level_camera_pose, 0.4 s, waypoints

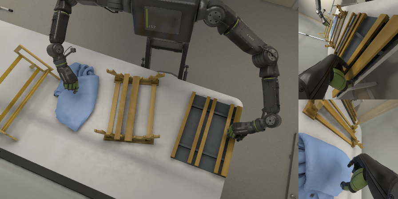R -445 1157 644, -27 90 -34, 79 0 -62, 34, tips 15 13 125, 15 80 125, 6 43 75, -10 40 67, -21 39 60. L 426 1221 380, -17 91 -39, 93 3 -36, 20, tips 15 -23 124, 15 -71 125, 6 -43 74, -10 -40 66, -21 -39 60. Base. Camera 2009, -1 90 44, 100 1 0
R389789411473590466579500438034t500500500i500500500m500500500r500500500l500500500 L607805345483591461593503464020t500500500i500500500m500500500r500500500l500500500 B500500500

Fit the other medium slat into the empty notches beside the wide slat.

R389789411473590466579500438033r500500499l500500499 L607806345483591461593503464019
